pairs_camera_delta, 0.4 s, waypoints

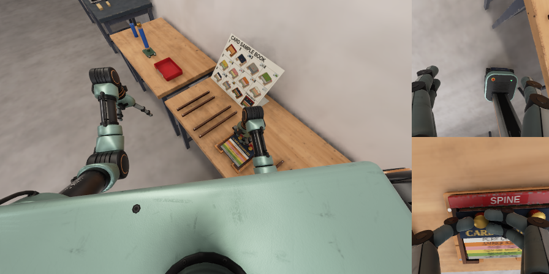R 195 8 787, 0 44 90, 60 72 -35, 15, tips 0 -17 129, 12 13 130, -12 15 131. L -364 -111 708, 0 44 90, 99 -11 5, 126, tips 0 75 145, 12 -74 147, -12 -74 147. Base. Camera 1609, 0 -44 -90

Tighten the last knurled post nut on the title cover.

R: position x=+0 y=+1 z=-3 rotation rx=+0.3 ry=-19.2 rz=-39.5 grip=+18 thumb thumb_x=+0 thumb_y=-9 thumb_z=+1 index index_x=+0 index_y=+10 index_z=+0 middle middle_x=+0 middle_y=+9 middle_z=+0 | L: position x=+0 y=+0 z=+0 rotation rx=+0.1 ry=+0.0 rz=+0.0 | base forward=+0 left=+0 turn_left=+0.0
